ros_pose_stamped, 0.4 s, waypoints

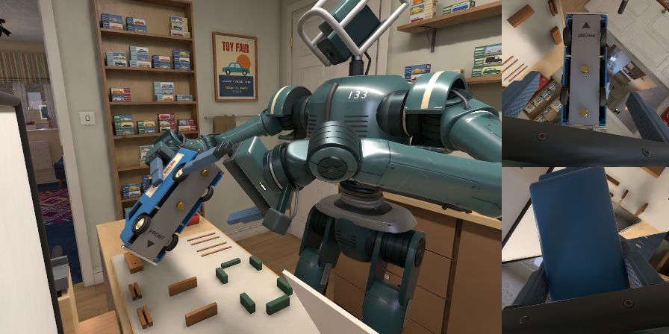R 547 -74 229, 37 86 -35, -70 1 -71, 78. L 534 49 250, 32 -86 -39, 56 -16 81, 110. Base. Camera 773 432 390, -63 -75 -21, -76 64 -2
right_pose: {position: {x: 0.5470, y: -0.0737, z: 0.2287}, orientation: {x: -0.697, y: 0.433, z: 0.089, w: 0.565}}
right_gripper: {position: 0.0778}
left_pose: {position: {x: 0.5339, y: 0.0488, z: 0.2503}, orientation: {x: 0.761, y: 0.342, z: -0.037, w: 0.550}}
left_gripper: {position: 0.1099}
base: {forward: 0.0000, left: 0.0000, turn_left: 0.000}

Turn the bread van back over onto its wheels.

right_pose: {position: {x: 0.5474, y: -0.1784, z: 0.2071}, orientation: {x: -0.725, y: 0.552, z: 0.032, w: 0.411}}
right_gripper: {position: 0.0679}
left_pose: {position: {x: 0.5239, y: 0.0766, z: 0.2555}, orientation: {x: 0.816, y: 0.198, z: -0.009, w: 0.543}}
base: {forward: 0.0001, left: 0.0003, turn_left: 0.000}
